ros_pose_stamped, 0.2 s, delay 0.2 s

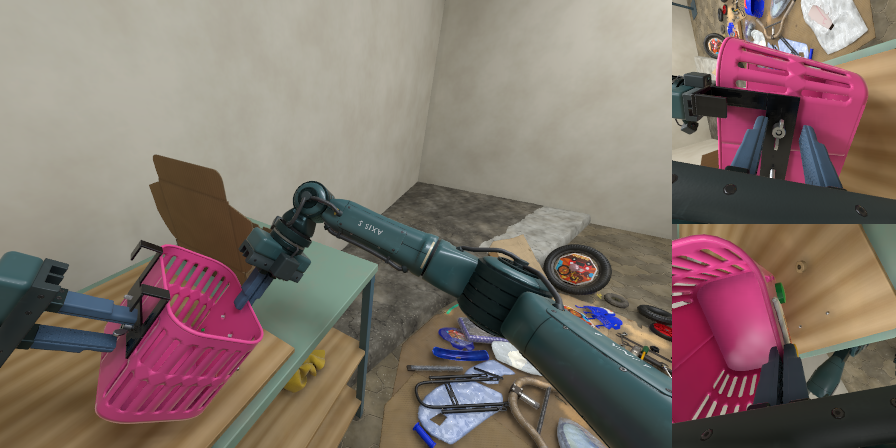R 484 98 162, -30 63 -72, 31 -65 -70, 2. L 386 227 229, 30 -64 -71, -22 68 -70, 34. Base. Camera 120 -12 504, 87 -12 -48, -13 -99 0
right_pose: {position: {x: 0.4837, y: 0.0983, z: 0.1622}, orientation: {x: -0.904, y: -0.202, z: 0.082, w: 0.367}}
right_gripper: {position: 0.0021}
left_pose: {position: {x: 0.3856, y: 0.2272, z: 0.2291}, orientation: {x: -0.162, y: 0.910, z: -0.368, w: 0.102}}
left_gripper: {position: 0.0343}
base: {forward: 0.0000, left: 0.0000, turn_left: 0.000}

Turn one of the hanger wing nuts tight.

right_pose: {position: {x: 0.4836, y: 0.0982, z: 0.1632}, orientation: {x: -0.902, y: -0.202, z: 0.083, w: 0.372}}
right_gripper: {position: 0.0000}
left_pose: {position: {x: 0.3602, y: 0.2310, z: 0.2163}, orientation: {x: -0.207, y: 0.901, z: -0.373, w: 0.082}}
